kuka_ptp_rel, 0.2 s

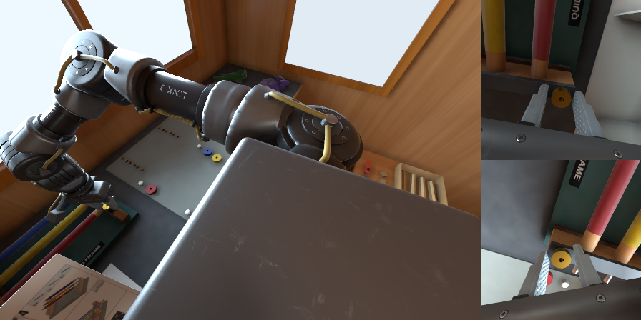R joints 97 4 -127 76 -56 15 -135, 582 -102 130, 0 0 -100, 87 49 0, 35. L joints 89 23 -109 73 -71 5 45, 601 236 131, 0 0 -100, -99 11 0, 35. Torso joints 868. Base. Head -64 53. Camera 83 -67 706, 26 -55 -80, -90 -44 0

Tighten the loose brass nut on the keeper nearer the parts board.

R: PTP_REL {A1 0.01, A2 -0.14, A3 -0.05, A4 -0.27, A5 -0.10, A6 0.24, A7 -0.32}
L: PTP_REL {A1 0.02, A2 0.02, A3 0.00, A4 -0.04, A5 -0.01, A6 0.05, A7 -0.06}
